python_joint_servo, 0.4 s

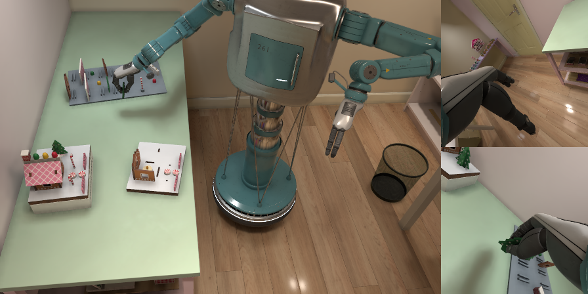R joints -23 37 23 120 2 -81 66, 310 -555 125, 5 -13 -99, 43 -89 14, 1, tips 15 40 124, 21 55 125, 4 56 125. L joints 118 78 -113 137 60 -68 66, 412 294 313, 0 0 -100, -100 0 0, 96, tips 15 12 123, 21 -106 124, 4 -106 125. Torso joints 378. Base. Camera 1337 255 1162, -64 -23 -73, -39 92 6
right.servo_j([-0.403, 0.654, 0.399, 2.090, 0.037, -1.414, 1.146])
right.gripper.move(0.001)
right.move_thumb(0.015, 0.040, 0.124)
right.move_index(0.021, 0.055, 0.125)
right.move_middle(0.004, 0.056, 0.125)
left.servo_j([2.065, 1.353, -1.981, 2.384, 1.049, -1.190, 1.144])
left.gripper.move(0.096)
left.move_thumb(0.015, 0.012, 0.123)
left.move_index(0.021, -0.106, 0.124)
left.move_middle(0.004, -0.106, 0.125)
torso.move(0.378)
base.move(0.000, 0.000, 0.000)

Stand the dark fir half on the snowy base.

right.servo_j([-0.124, 0.548, 0.027, 2.085, -0.251, -1.637, 1.263])
right.gripper.move(0.000)
right.move_thumb(0.016, 0.051, 0.119)
right.move_index(0.020, 0.048, 0.122)
right.move_middle(0.004, 0.052, 0.123)
left.servo_j([2.066, 1.354, -1.980, 2.384, 1.050, -1.190, 1.143])
